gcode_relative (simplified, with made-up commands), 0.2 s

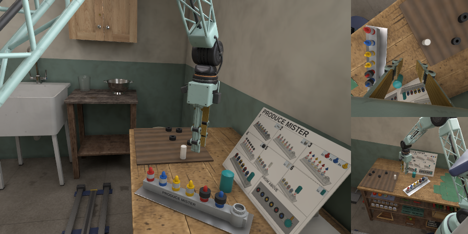R 786 113 993, -1 -2 -100, 96 27 -2, 50. Base. Camera 114 -346 1374, 71 62 -33, 67 -74 6

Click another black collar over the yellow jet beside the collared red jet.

G91 G1 X33.1 Y32.9 Z-8.4
